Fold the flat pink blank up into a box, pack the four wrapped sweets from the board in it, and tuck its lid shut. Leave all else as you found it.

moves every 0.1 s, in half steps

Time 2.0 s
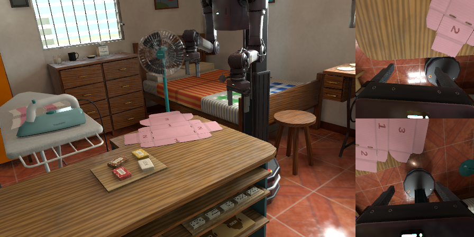C520 R514583653500600500457500590110e551557731 L560606559500600500457500590110e600558640

R501498503 L501498503
hold
Re486500506
Re477500510
Re477500509
hold
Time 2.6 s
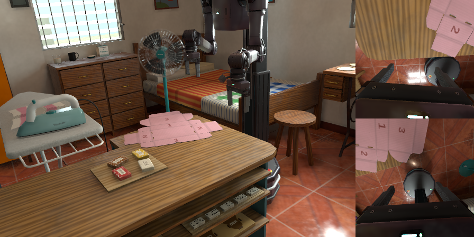C520 R514583653500600500457500590110e548557732 L560606559500600500457500590110e600558640

hold
hold
B500501500
B499504499
B498509497
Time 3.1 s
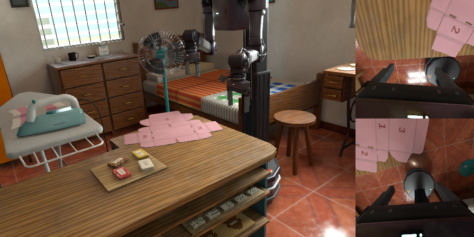C520 R514583652500600500457500590110e548557732 L560606558500600500457500590110e600558639

B497513495
B496517494
B495521494
B495525492
B494529491
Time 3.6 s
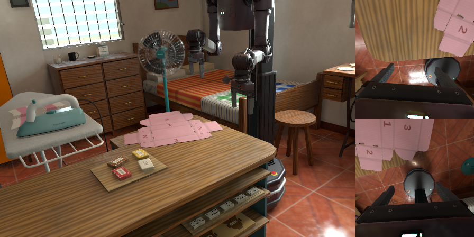C520 R520583645500600500459500591110e555557725 L564606550500600500460500591110e605558631

B494532490
B493535489
B492539487
B491542486
B491545485
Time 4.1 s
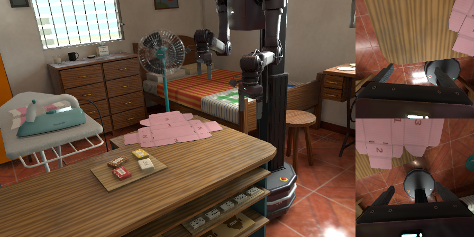C520 R530583632500600500464500593110e568557710 L569606534500600500464500593110e614558614

B490548485
B490551484
B489553483
B489554482
B489556482
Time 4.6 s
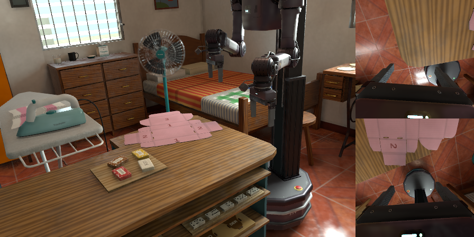C520 R543583612500600500470500595110e586557689 L576606512500600500470500595110e625558590

B488559481
R501500503 B488560480
B488561480
B488562480
B487563480
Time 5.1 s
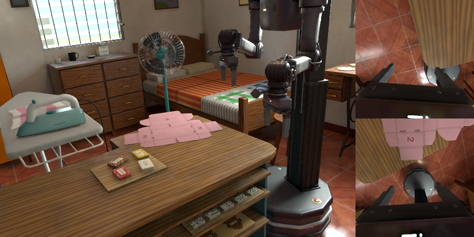C520 R556583588500600500477500597110e604557662 L581606486500600500477500597110e636558560

B487563480
B487563480
B487563480
B488563480
B488562480
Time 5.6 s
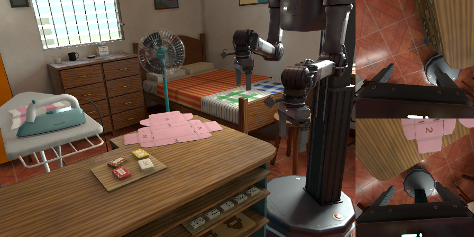C520 R569583563500600500485500599110e622557632 L585606459500600500485500599110e646558528

B488561480
B488560480
B488558481
B489556482
B489554483
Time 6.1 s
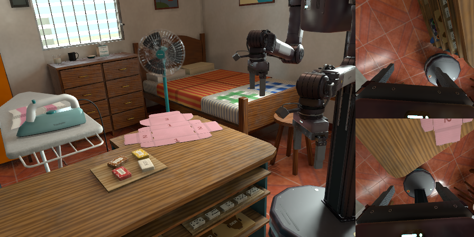C520 R578583538500600500492500600110e636557604 L587606434500600500492500600110e652558498

B489553483
B490550483
B491547484
B491545486
B491542487
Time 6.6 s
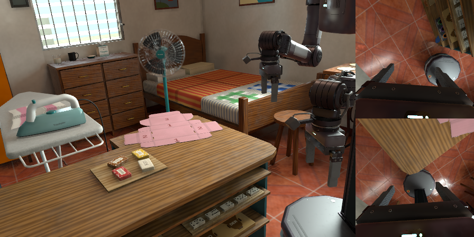C520 R583584518500600500498500600110e646557579 L586606413500600500498500600110e656558472

B492538488
B492535489
B493531490
B494528491
B495524492
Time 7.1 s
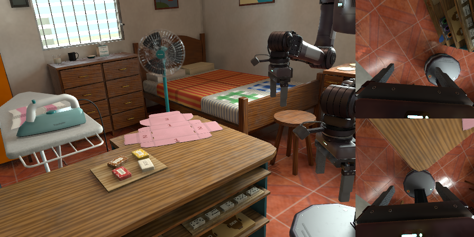C520 R587583504500600500502500600110e652557561 L586606399500600500502500600110e658558455

B496520493
B497516494
B498512496
B498508498
B499504499
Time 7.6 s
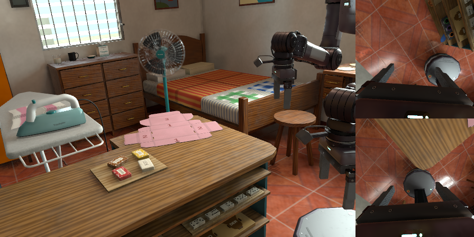C520 R588584498500600500503500600110e655557554 L585606393500600500504500600110e658558447

B500503498
B502506493
B504512486
B507519479
B509525473
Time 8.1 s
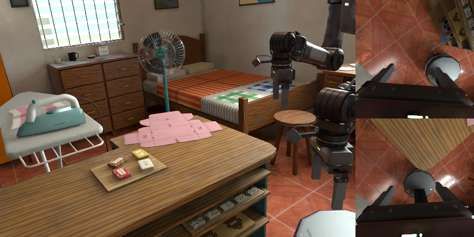C520 R586583497500600500508500600110e655557550 L578606393500600500509500600110e654558443

B511531467
B513536462
B515540456
B517544451
B518548447
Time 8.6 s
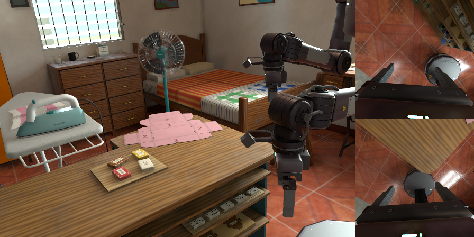C520 R576583492500600500524500597110e653557534 L551606390500600500525500597110e636558428

B520552444
B521554440
B522556438
B523558436
B524559435
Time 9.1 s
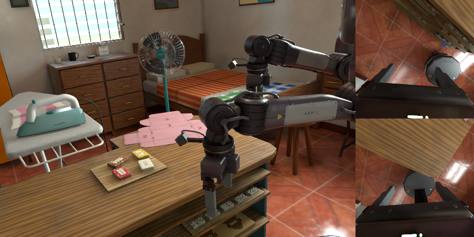C520 R561583488500600500546500589110e645557511 L512606394500600500547500588110e605558412

B524559435
B523558435
B523557436
B522556438
B521554441
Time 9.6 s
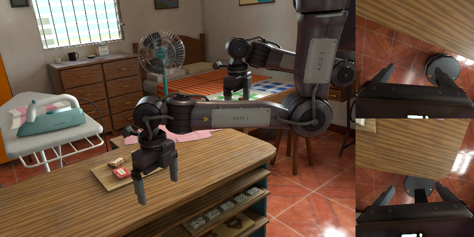C520 R544583487500600500566500575110e632557489 L475606409500600500567500574110e569558403

B519551444
B518548447
B517544452
B515539457
B513534462
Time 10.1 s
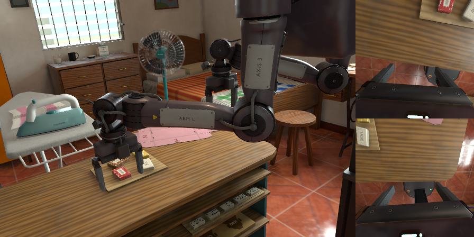C520 R532584490500600500579500561110e618557475 L449607425500600500579500561110e539558403

B510529468
B508524474
B506518480
B504512487
B502505494
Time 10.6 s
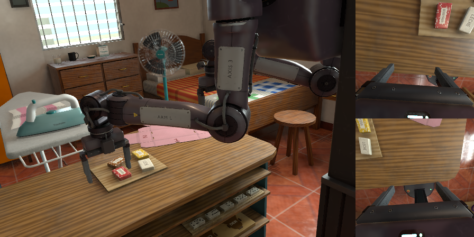C520 R527584491500600500584500555110e611557469 L439607434500600500584500554110e526558404

hold
hold
hold
hold
hold
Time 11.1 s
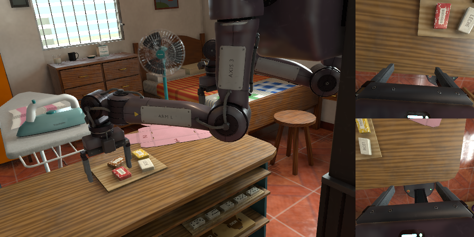C520 R528583492500600500584500555110e611557469 L440606434500600500584500554110e525558405

hold
hold
hold
hold
hold
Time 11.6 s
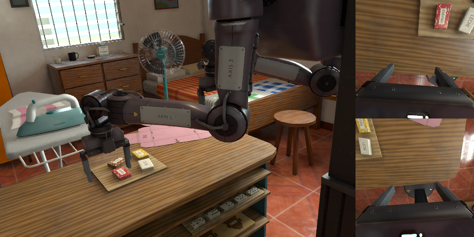C520 R528583492500600500584500555110e611557469 L440606434500600500584500554110e525558405

R503502499
R503508499e497510501 L501496498e495510502
R503518499e497520501 Le495520502
R503526499e496528500 Le495528502
R503530499e496532500 Le492532503
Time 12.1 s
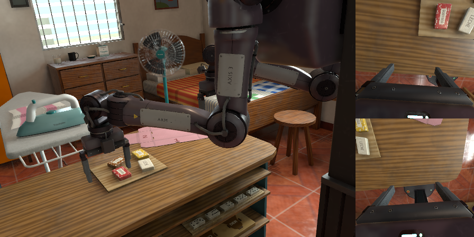C520 R527588492500600500584500555110e611560469 L440606434500600500584500554110e525562405

R503534499e497536501 Le492536503
R503534499e497536501 Le492536503
R503532499e497534501 Le491534504
R503528499e497532501 Le491530504
R503524499e497526501 L502500501e492526503
